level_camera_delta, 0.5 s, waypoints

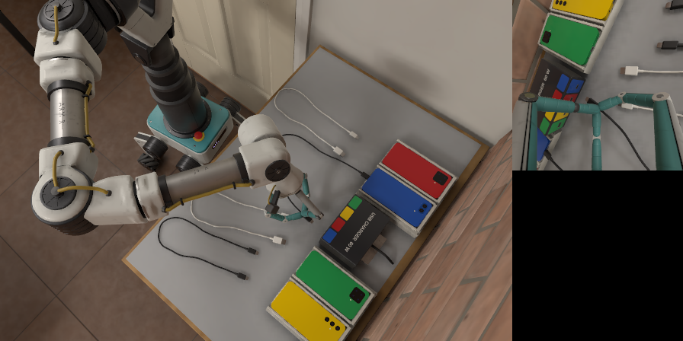R 64 938 234, 34 88 -33, -63 48 61, 0, tips 0 -3 164, 8 2 166, -8 2 166. Camera 955, -6 93 36, 100 6 0

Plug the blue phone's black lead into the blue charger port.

R508504485500495499501t500504497i489496494m510496494
